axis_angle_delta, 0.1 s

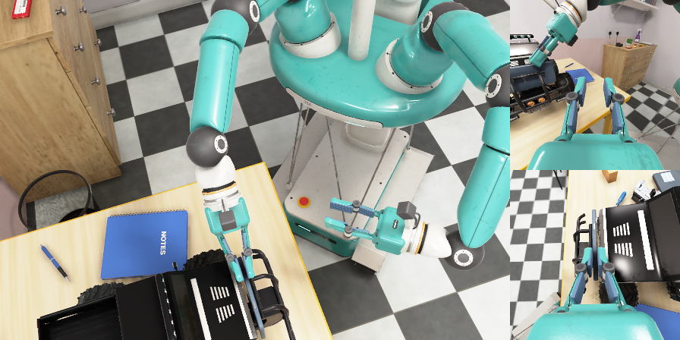R 746 75 212, 50 55 -67, 74 -68 0, 8. L 567 171 213, 17 -99 0, -99 -17 0, 30. Camera 1002 325 1083, -43 -33 -84, -50 86 -8

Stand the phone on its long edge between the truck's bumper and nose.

right position: 0.1 0.1 -0.9; rotation: 0.64 -0.73 -0.24 0.1; gripper: 0.0
left position: 0.0 0.0 0.0
